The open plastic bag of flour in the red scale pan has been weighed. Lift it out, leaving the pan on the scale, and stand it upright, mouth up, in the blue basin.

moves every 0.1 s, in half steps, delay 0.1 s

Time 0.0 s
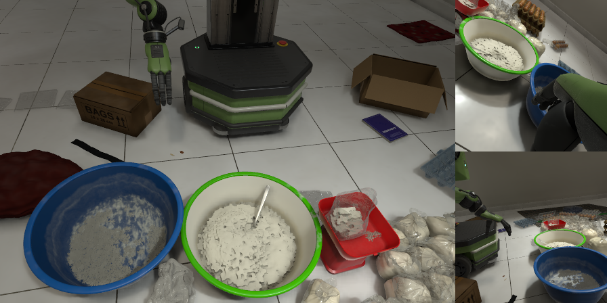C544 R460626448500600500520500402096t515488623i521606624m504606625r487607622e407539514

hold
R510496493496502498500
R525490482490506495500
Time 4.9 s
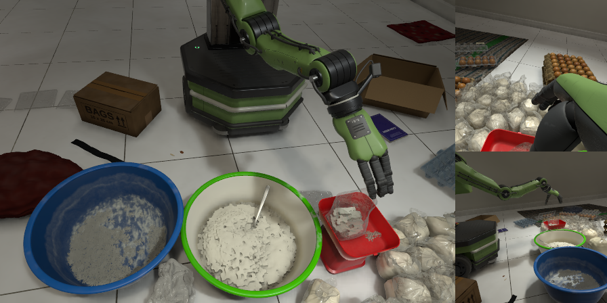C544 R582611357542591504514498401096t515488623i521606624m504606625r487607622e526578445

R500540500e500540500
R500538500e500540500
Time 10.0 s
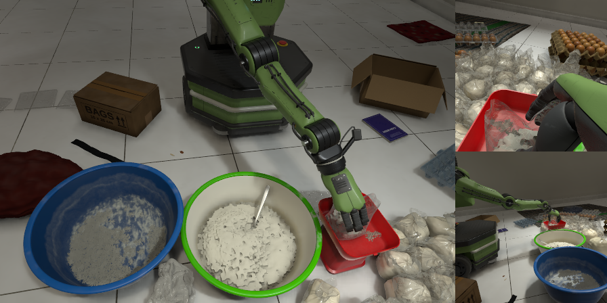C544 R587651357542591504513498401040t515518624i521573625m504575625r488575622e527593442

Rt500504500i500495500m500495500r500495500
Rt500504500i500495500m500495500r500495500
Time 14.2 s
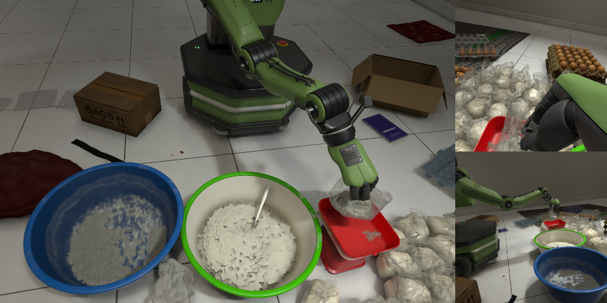C544 R584627356542591504515498401000t514536625i519550625m504548625r488547622e527595443

hold
hold
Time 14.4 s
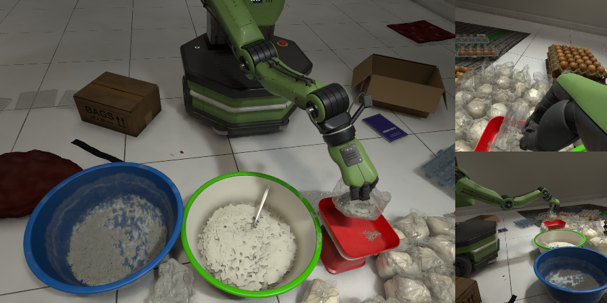C544 R584627356542591504515498401000t515535625i519550625m504547625r488547622e527595443

hold
hold
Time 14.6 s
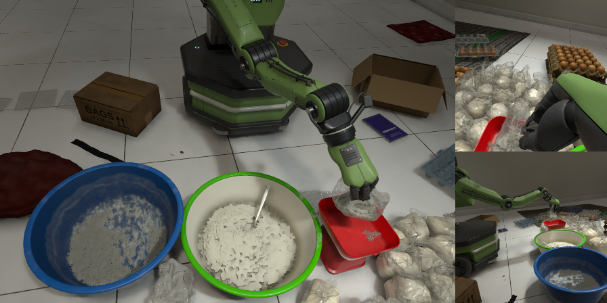C544 R584627356542591504515498401000t515536625i519550625m504548625r488547622e527595443

hold
hold
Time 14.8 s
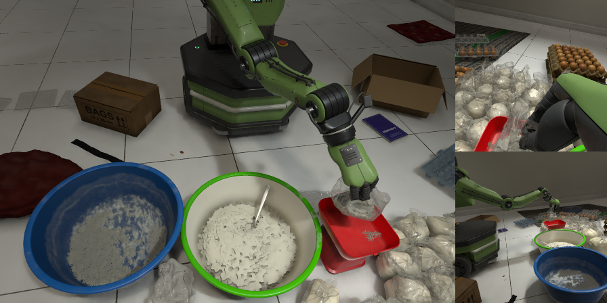C544 R584627356542591504515498401000t515536625i519550625m504548625r488547622e527595443

hold
hold
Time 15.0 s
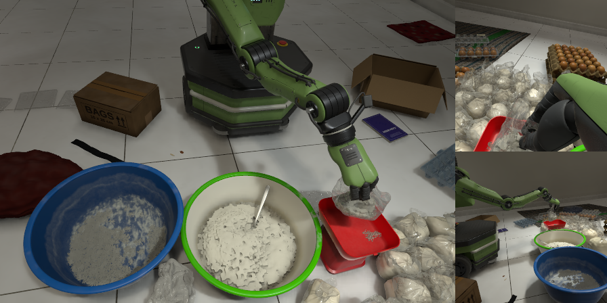C544 R584627356542591504515498401000t515536625i519550625m504548625r488547622e527595443

hold
hold
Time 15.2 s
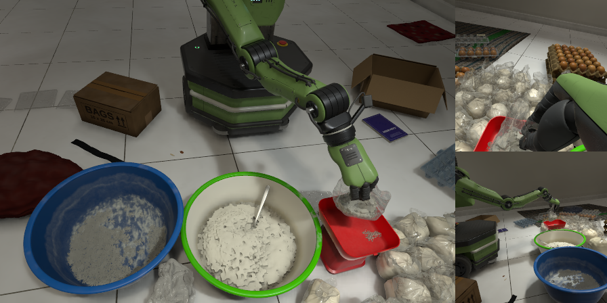C544 R584627356542591504515498401000t515535626i519550625m504548625r488547622e527595443

hold
hold
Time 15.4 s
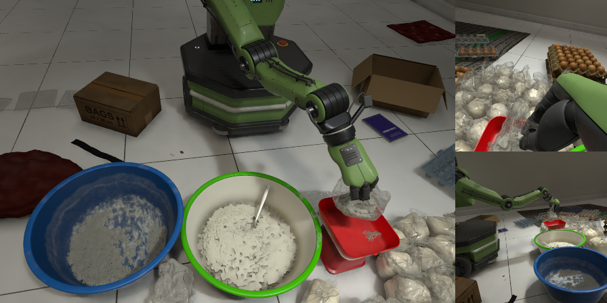C544 R584627356542591504515498401000t515535626i519550625m504548625r488547622e527595443

hold
hold
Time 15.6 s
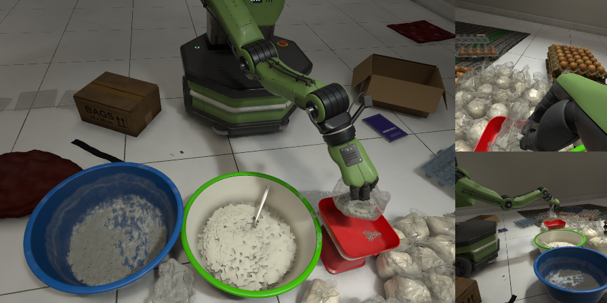C544 R584627356542591504515498401000t514536625i519550625m504548625r488547622e527595443

hold
hold
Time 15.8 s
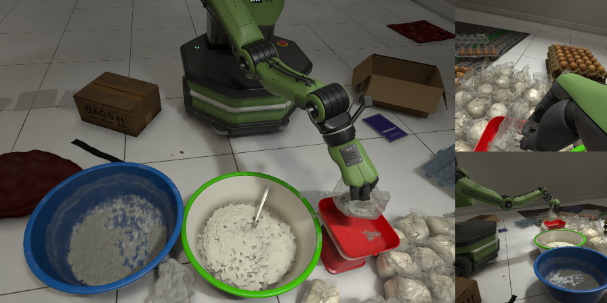C544 R584627356542591504515498401000t514536625i519549625m504548625r488547622e527595443

hold
hold
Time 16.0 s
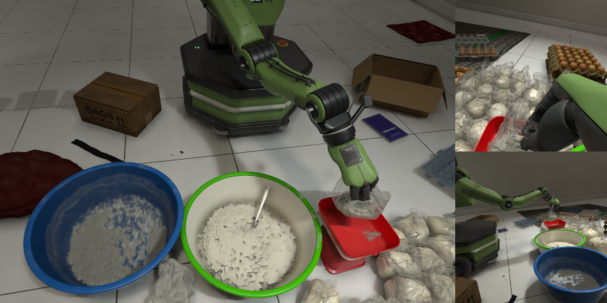C544 R584627356542591504515498401000t513536625i519549625m504549625r488547622e527595443

hold
hold
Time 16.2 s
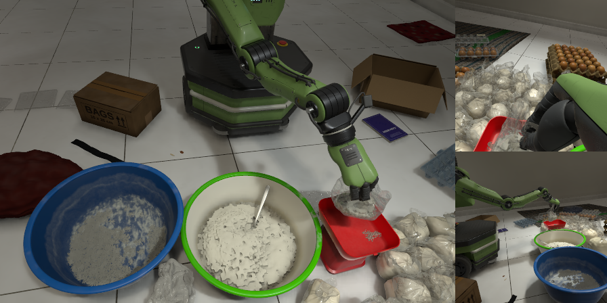C544 R584627356542591504515498401000t514536625i519549625m504549625r488547622e527595443

hold
hold
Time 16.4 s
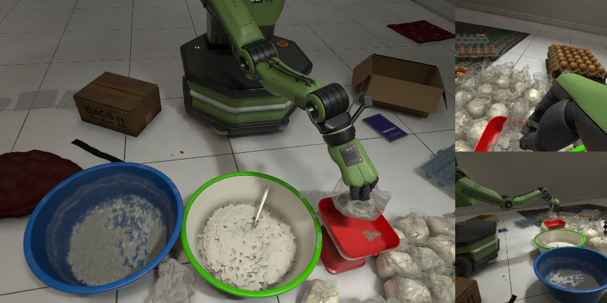C544 R584627356542591504515498401000t514536625i519550625m504548625r488547622e527595443

hold
hold
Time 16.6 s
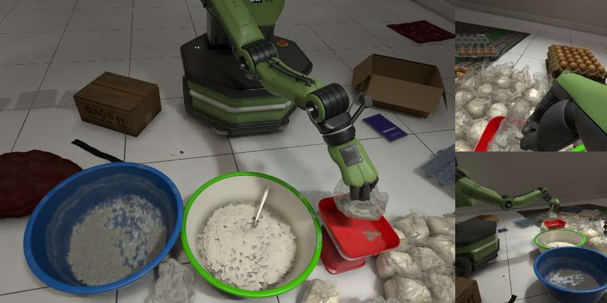C544 R584627356542591504515498401000t513536625i519550625m504549626r488547622e527595443

hold
hold
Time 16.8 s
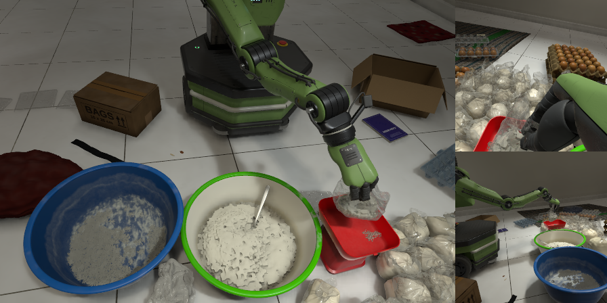C544 R584627356542591504515498401000t514536625i519550625m504549626r488547622e527595443

hold
hold
